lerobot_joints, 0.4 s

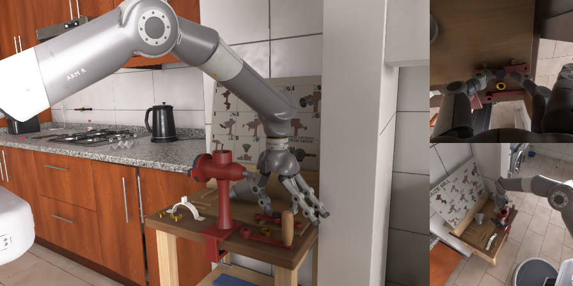R joints 27 56 14 68 -33 68 63, 714 -220 52, 0 0 -100, -3 -100 0, 38, tips 0 -32 176, 30 122 159, 0 30 178, -30 125 157. Torso joints 796. Base. Camera 10 -628 389, 73 66 -18, 66 -75 -4
{"j1.pos": 26.8, "j2.pos": 55.9, "j3.pos": 14.5, "j4.pos": 68.2, "j5.pos": -32.7, "j6.pos": 67.6, "j7.pos": 62.7, "grip.pos": 25, "thumb_x.pos": 0.0, "thumb_y.pos": -32.1, "thumb_z.pos": 175.6, "index_x.pos": 30.3, "index_y.pos": 122.3, "index_z.pos": 159.1, "middle_x.pos": 0.0, "middle_y.pos": 29.6, "middle_z.pos": 177.9, "ring_x.pos": -30.3, "ring_y.pos": 124.8, "ring_z.pos": 156.8, "t1.pos": 796.4, "forward.pos": 0.0, "left.pos": 0.0, "turn_left.pos": 0.0}

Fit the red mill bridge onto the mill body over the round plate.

{"j1.pos": 26.7, "j2.pos": 56.2, "j3.pos": 14.4, "j4.pos": 68.2, "j5.pos": -32.6, "j6.pos": 67.1, "j7.pos": 62.9, "grip.pos": 22, "thumb_x.pos": 0.0, "thumb_y.pos": -28.1, "thumb_z.pos": 175.6, "index_x.pos": 30.3, "index_y.pos": 124.3, "index_z.pos": 157.1, "middle_x.pos": 0.0, "middle_y.pos": 25.6, "middle_z.pos": 177.9, "ring_x.pos": -30.3, "ring_y.pos": 125.0, "ring_z.pos": 156.5, "t1.pos": 796.4, "forward.pos": 0.0, "left.pos": 0.0, "turn_left.pos": 0.0}
